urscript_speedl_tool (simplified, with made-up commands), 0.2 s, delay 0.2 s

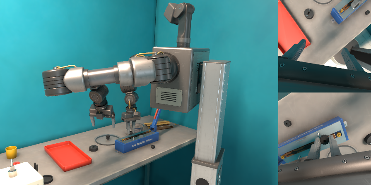R -33 533 1426, 0 100 0, -84 0 -54, 23. L -171 426 1224, 5 90 43, 99 0 -13, 97. Base. Camera 656, 1 20 98, 100 -4 0

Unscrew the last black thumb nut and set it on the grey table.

right: speedl(in_tool([0.075, 0.171, 0.059, 0.00, -0.04, 1.73]), a=5)
right: rq_move(255)
left: speedl(in_tool([0.000, 0.000, 0.000, 0.00, 0.00, 0.00]), a=5)
left: rq_move(30)
set_base([0.000, 0.000, 0.00])
